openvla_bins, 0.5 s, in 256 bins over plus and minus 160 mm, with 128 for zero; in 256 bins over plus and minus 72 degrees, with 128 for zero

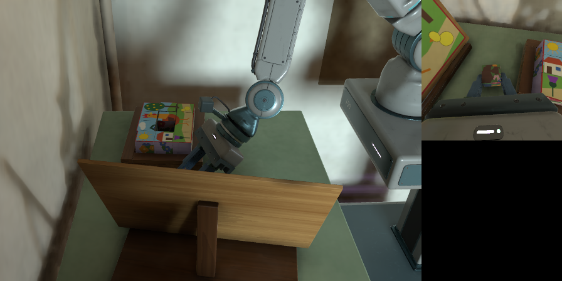R -51 77 887, -69 70 20, -35 -56 75, 39. Camera 612, 3 -81 -58

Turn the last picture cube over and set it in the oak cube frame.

138 91 114 134 126 112 68
